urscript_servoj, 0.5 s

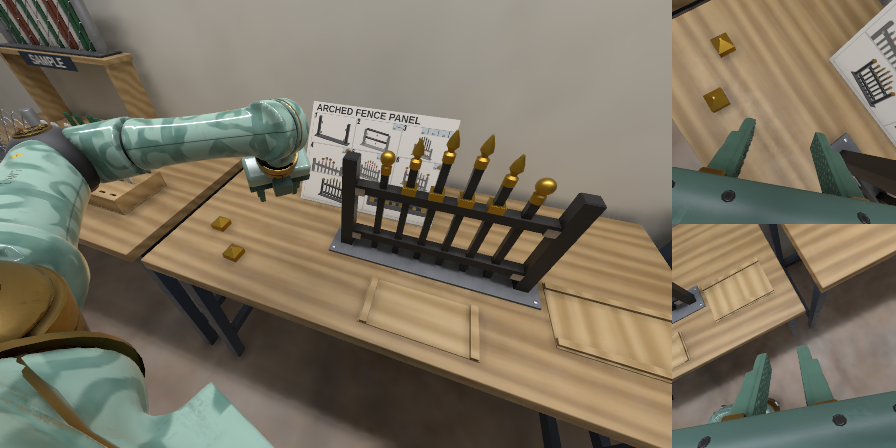R joints 127 96 -73 120 138 -123 -113, 408 -463 394, 50 0 -86, 0 -100 0, 28. L joints 87 72 -72 123 105 -130 -30, 482 414 207, 27 42 -87, 85 -53 0, 58. Torso joints 233. Base. Head 35 44. Camera 180 48 551, 59 42 -69, 58 -82 0
servoj([2.2110, 1.6673, -1.2777, 2.0883, 2.4136, -2.1404, -1.9704]) # right
rq_move(189) # right
servoj([1.5139, 1.2516, -1.2598, 2.1488, 1.8310, -2.2613, -0.5167]) # left
rq_move(122) # left
set_torso([0.233])
set_base([0.000, 0.000, 0.0000])
set_head([0.6161, 0.7641])

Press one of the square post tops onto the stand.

servoj([2.2104, 1.6666, -1.2781, 2.0884, 2.4126, -2.1407, -1.9696]) # right
servoj([1.3369, 1.3877, -1.2819, 1.9216, 1.6180, -2.0052, -0.5432]) # left
